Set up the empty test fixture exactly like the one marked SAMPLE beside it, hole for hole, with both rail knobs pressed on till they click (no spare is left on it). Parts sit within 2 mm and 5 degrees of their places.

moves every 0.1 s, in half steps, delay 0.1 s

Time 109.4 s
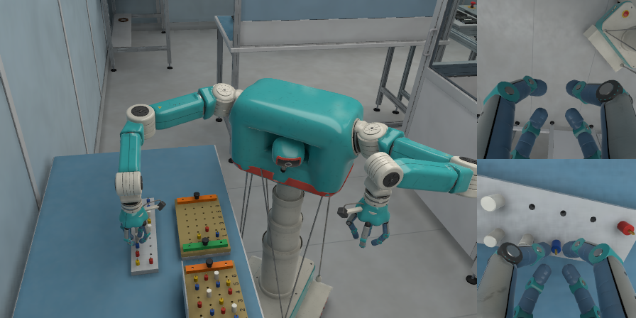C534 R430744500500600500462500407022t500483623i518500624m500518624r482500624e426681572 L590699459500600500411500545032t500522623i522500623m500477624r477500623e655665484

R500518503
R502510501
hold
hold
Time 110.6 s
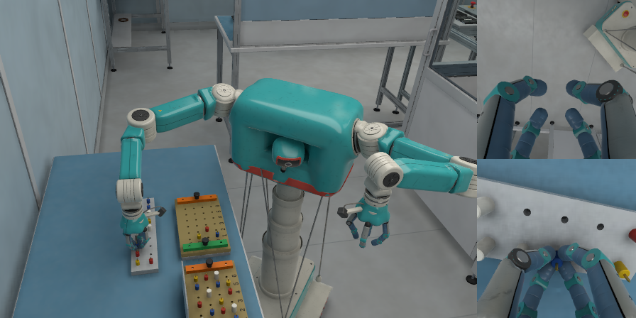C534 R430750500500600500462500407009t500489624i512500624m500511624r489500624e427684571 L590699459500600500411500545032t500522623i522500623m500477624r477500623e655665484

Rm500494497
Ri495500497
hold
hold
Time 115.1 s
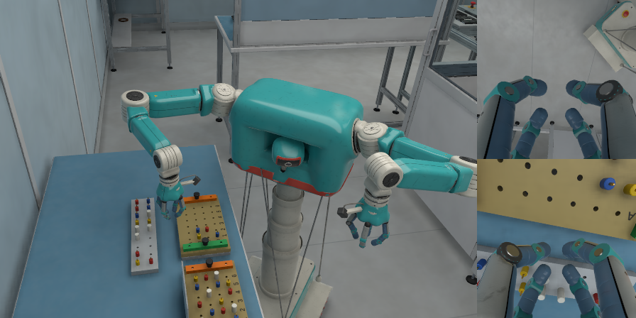C534 R455736522500600500462500407022t500482623i517500623m500518624r482500623e420674585 L590699459500600500411500545032t500522623i522500623m500477624r477500623e655664484

R413508527
R437518520
R464524512
R485516506500500500500
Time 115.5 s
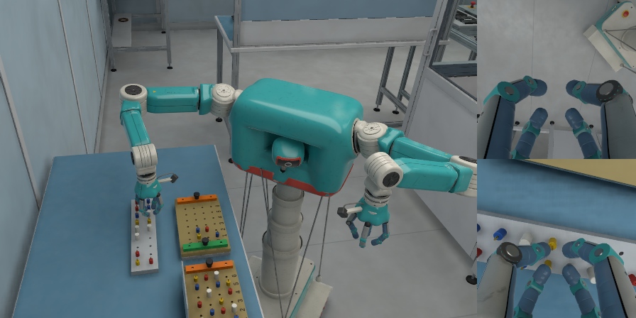C534 R436739528501600500462500407022t500482623i517500623m500518623r482500623e416674597 L590699459500600500411500545032t500522623i522500623m500477624r477500623e655664484

hold
hold
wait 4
R503496500
hold
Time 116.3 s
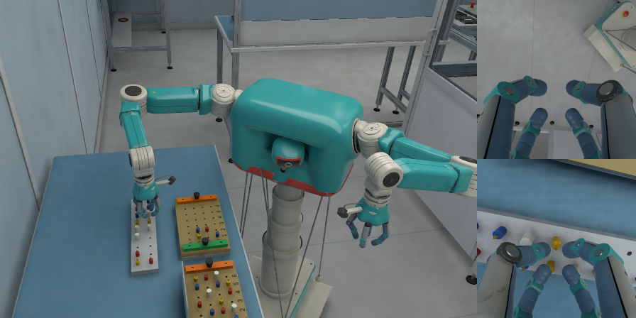C534 R435741528501600500462500407022t500482623i517500623m500518623r482500623e416675597 L590699459500600500411500545032t500522623i522500623m500477624r477500623e655664484

hold
hold
R499514502
R499530502
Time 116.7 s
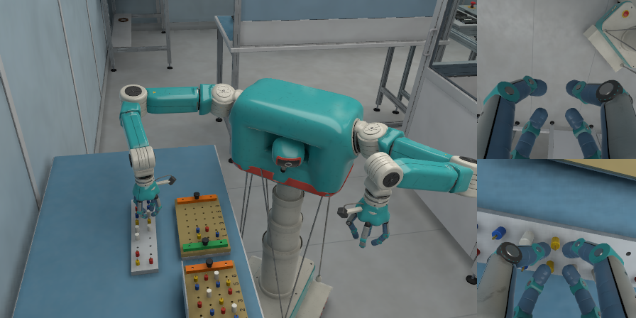C534 R435741528501600500462500407022t500482623i517500623m500518623r482500623e416675597 L590699459500600500411500545032t500522623i522500623m500477624r477500623e655664484

R500534503
R500528503
R500520503
R500512503
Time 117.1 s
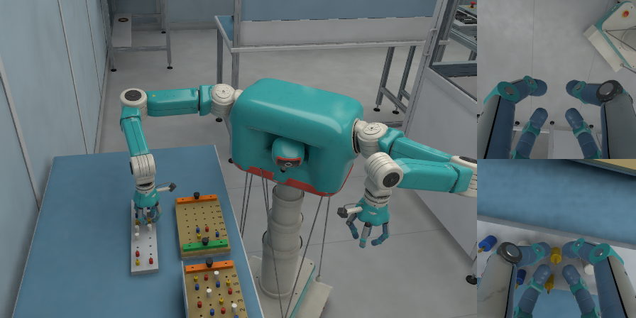C534 R435749528501600500462500407022t500482623i517500623m500518623r482500623e416679597 L590699459500600500411500545032t500522623i522500623m500477624r477500623e655664484

hold
R500498500
Rt500504500i496500500m500497500r505500500
Rt500505500i495500500m500496500
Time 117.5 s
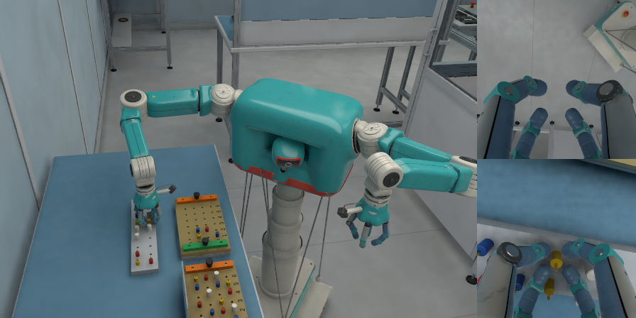C534 R435750528501600500462500407022t500483623i517500623m500518623r482500623e416680597 L590699459500600500411500545032t500522623i522500623m500477624r477500623e655664484

Rt500505500i495500500m500496500r506500500
Rt500505500i495500500m500496500r506500500
Rt500505500i495500500m500496500r506500500
Rt500505500i494500500m500495501r506500500
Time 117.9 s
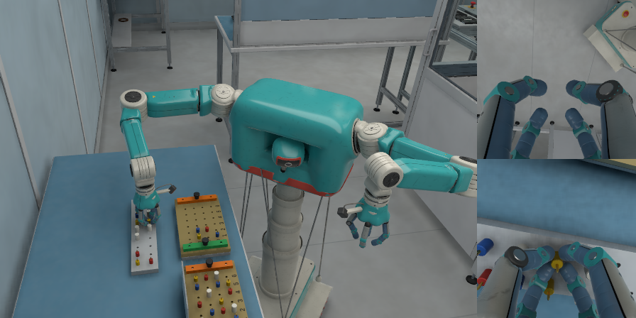C534 R435750528501600500462500407011t500489623i512500624m500513623r488500624e416680596 L590699459500600500411500545032t500522623i522500623m500477624r477500623e655664484

R502496501t500500499i499500499m500495500r501500499
Rt500503498i495500497m500497498r506500497
Rt500505497i493500496m500495496r509500495
Rm500496497r508500496
